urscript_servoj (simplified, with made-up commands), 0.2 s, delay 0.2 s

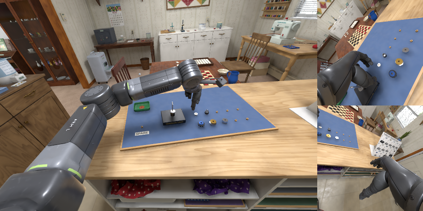R joints 9 130 28 120 111 -62 47, 429 -264 300, 0 0 -100, 100 0 0, 96, tips 15 -12 123, 21 106 124, 4 106 125, -13 107 122, -28 104 102. L joints 100 36 -81 87 58 -80 59, 649 182 123, 0 0 -100, -99 -13 0, 39, tips 14 -20 124, 24 -74 126, 6 -75 125, -10 -41 66, -21 -39 60. Torso joints 190. Base. Head 31 29. Camera 160 53 491, 66 46 -60, 52 -85 -8
right: servoj([0.1539, 2.2624, 0.4909, 2.0906, 1.9424, -1.0824, 0.8140])
right: rq_move(0)
right: set_thumb([0.015, -0.012, 0.123])
right: set_index([0.021, 0.106, 0.124])
right: set_middle([0.004, 0.106, 0.125])
right: set_ring([-0.013, 0.107, 0.122])
right: set_little([-0.028, 0.104, 0.102])
left: servoj([1.7379, 0.6238, -1.4077, 1.5198, 1.0161, -1.3998, 1.0254])
left: rq_move(151)
left: set_thumb([0.014, -0.020, 0.124])
left: set_index([0.024, -0.074, 0.126])
left: set_middle([0.006, -0.075, 0.125])
left: set_ring([-0.010, -0.041, 0.066])
left: set_little([-0.021, -0.039, 0.060])
set_torso([0.190])
set_base([0.000, 0.000, 0.0000])
set_head([0.5497, 0.4998])

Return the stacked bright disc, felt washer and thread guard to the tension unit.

right: servoj([0.1553, 2.2627, 0.4918, 2.0913, 1.9438, -1.0832, 0.8145])
left: servoj([1.6611, 0.4059, -1.4665, 1.3671, 0.9128, -1.3370, 1.1309])
left: set_thumb([0.015, -0.020, 0.124])
left: set_middle([0.006, -0.074, 0.125])
set_base([0.000, 0.000, -0.0003])
